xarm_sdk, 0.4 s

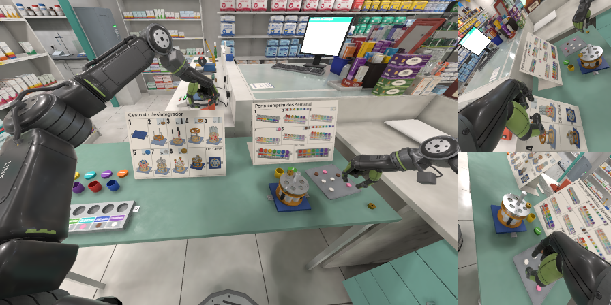R 531 -356 115, 0 0 -100, 51 86 0, 13, tips 16 26 123, 16 64 124, 6 43 73, -10 40 65, -21 39 59. L 604 200 321, 0 0 -100, -64 77 0, 16, tips 17 -25 107, 17 -69 108, 7 -44 74, -10 -41 66, -21 -39 60. Base. Camera 107 15 557, 74 14 -65, 19 -98 0
right.set_servo_cartesian([530.6, -355.5, 114.8, 179.8, -0.2, 149.3])
right.set_gripper_position(113)
right.move_thumb(15.6, 26.1, 123.2)
right.move_index(15.9, 64.5, 123.9)
right.move_middle(6.2, 43.4, 72.8)
right.move_ring(-9.9, 39.9, 64.9)
right.move_little(-21.4, 38.9, 58.8)
left.set_servo_cartesian([603.6, 199.6, 320.9, -179.9, -0.3, -139.9])
left.set_gripper_position(143)
left.move_thumb(17.1, -24.9, 106.7)
left.move_index(17.1, -68.7, 108.1)
left.move_middle(6.6, -43.5, 73.7)
left.move_ring(-10.2, -40.6, 66.1)
left.move_little(-21.2, -39.3, 59.6)
base.move(0.0, 0.0, 0.0)

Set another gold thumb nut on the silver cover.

right.set_servo_cartesian([522.6, -443.7, 77.0, 179.9, -0.1, 138.8])
right.set_gripper_position(199)
right.move_thumb(15.3, 20.8, 124.4)
right.move_index(15.3, 73.4, 125.3)
right.move_middle(6.1, 43.4, 74.6)
right.move_ring(-9.9, 40.7, 66.0)
right.move_little(-21.3, 39.5, 58.8)
left.set_servo_cartesian([603.3, 199.0, 321.4, -179.9, -0.3, -139.9])
left.set_gripper_position(146)
left.move_thumb(16.4, -24.8, 106.9)
left.move_index(17.0, -67.9, 108.1)
left.move_middle(6.6, -43.8, 73.2)
left.move_ring(-10.3, -40.2, 65.7)
left.move_little(-20.8, -39.4, 59.7)
base.move(0.0, 0.1, 0.0)
